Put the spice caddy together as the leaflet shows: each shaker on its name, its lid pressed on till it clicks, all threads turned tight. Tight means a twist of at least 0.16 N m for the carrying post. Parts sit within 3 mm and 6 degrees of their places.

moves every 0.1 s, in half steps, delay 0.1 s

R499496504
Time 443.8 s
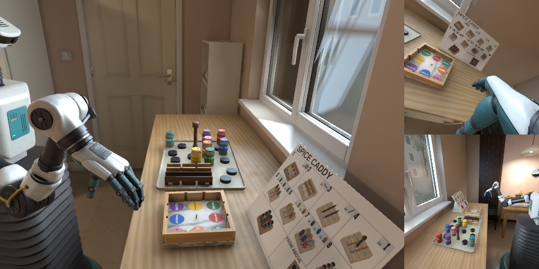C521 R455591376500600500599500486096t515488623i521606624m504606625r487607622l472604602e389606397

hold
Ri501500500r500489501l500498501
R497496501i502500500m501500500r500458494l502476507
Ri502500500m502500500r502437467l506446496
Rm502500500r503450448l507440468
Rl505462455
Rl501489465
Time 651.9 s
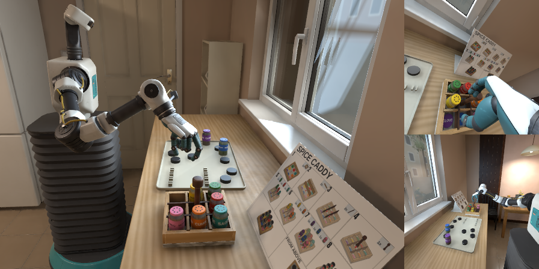C521 R492594443500600499593500464049t515515624i524579625m506579625r490540566l478539559e398585455

R511494619502462501500
R512494616502462501500
R513498618500460500500
R512500616500460500500
R512502616500462500500
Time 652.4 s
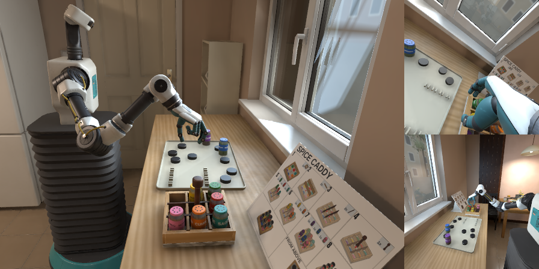C521 R496594474501600499600499498049t515515624i524579625m506579625r490540566l478539559e409595467

R512502616502462501500
R512504616502460501500
R512506616500460500500
R513508614500462500500
R515510614500462500500
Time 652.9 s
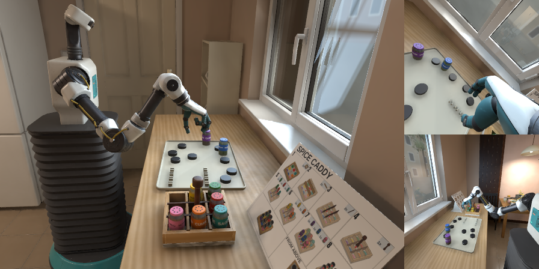C521 R500596503500600500594500533049t515515624i524579625m506579625r490540566l478539559e422605491

R515512614500462500500
R513512614500464500500
R514514612500464500500
R516516613500464500500
R516520611500466500500
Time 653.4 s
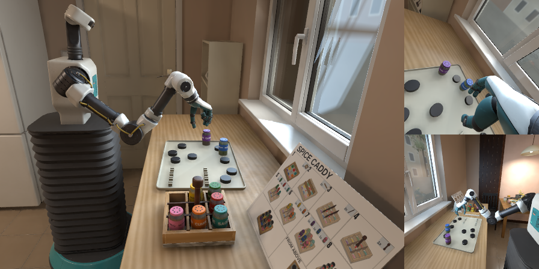C521 R504600533500600500578500562049t515515624i524579625m506579625r490540566l478539559e430606518

R516522613500466500500
R516524611501468498500
R517526609501468498500
R519532610500470500500
R518536601500470500500
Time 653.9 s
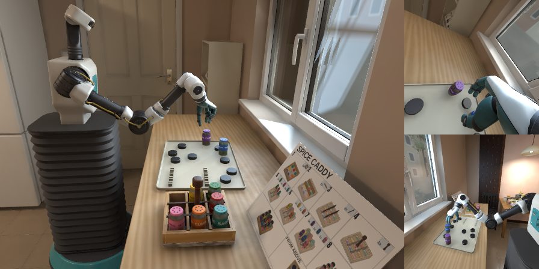C521 R509607562500600500556500583049t515515624i524579625m506579625r490540566l478539559e432602540

R517544592501472498500
R513546569501478498500
R506542534501486498500
R500528511
R497512501
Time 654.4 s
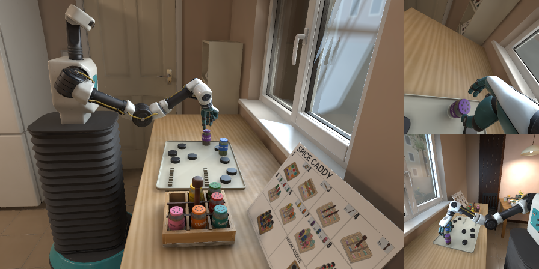C521 R513619579500600499538501592049t515515624i524579625m506579625r490540566l478539559e432596550

hold
R497498501
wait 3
R498496499
R499498497
hold
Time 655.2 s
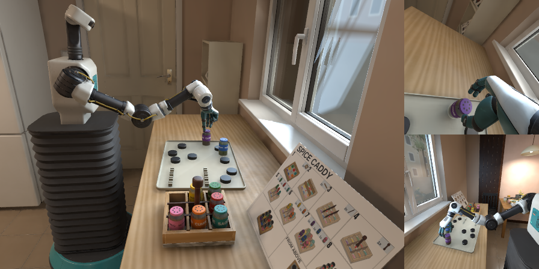C521 R513620579500600500539500592049t515515624i524579625m506579625r490540566l478539559e432597549

hold
hold
R497504501
R498512499
R498518499
